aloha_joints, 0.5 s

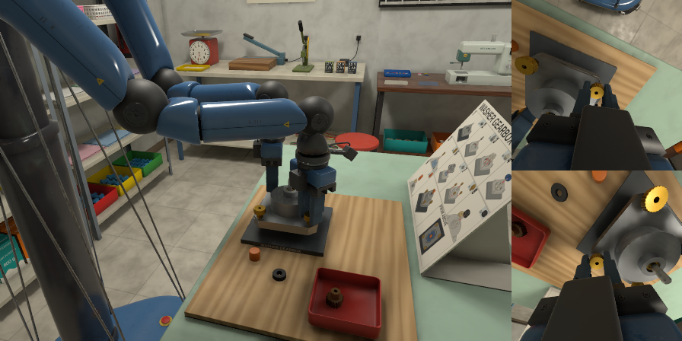R joints -14 30 60 0 -90 155, 598 -90 933, 0 0 -100, -63 78 0, 26. L joints -22 16 81 0 -98 -155, 502 44 933, -1 0 -100, -5 100 0, 24. Torso joints 825. Base. Camera 577 -752 1367, -13 89 -44, 99 13 -3
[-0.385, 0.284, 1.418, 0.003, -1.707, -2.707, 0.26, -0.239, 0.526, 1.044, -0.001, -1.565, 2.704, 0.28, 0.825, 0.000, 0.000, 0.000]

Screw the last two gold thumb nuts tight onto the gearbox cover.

[-0.387, 0.279, 1.423, -0.001, -1.698, -2.801, 0.42, -0.240, 0.525, 1.045, -0.001, -1.565, 2.801, 0.44, 0.825, 0.000, 0.000, 0.000]
